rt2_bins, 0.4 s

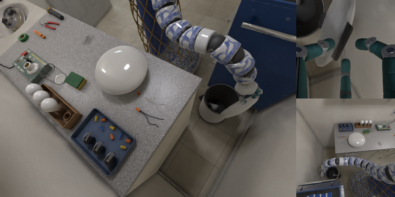R 728 -358 628, 41 5 -91, 79 -52 32, 39, tips 0 -28 146, 23 13 146, -23 13 146. Camera 595 -805 1414, -37 18 -91, 79 58 -21

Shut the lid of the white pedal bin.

0 105 142 121 126 121 134 176 128 128 128 128 128 128 128 128 128
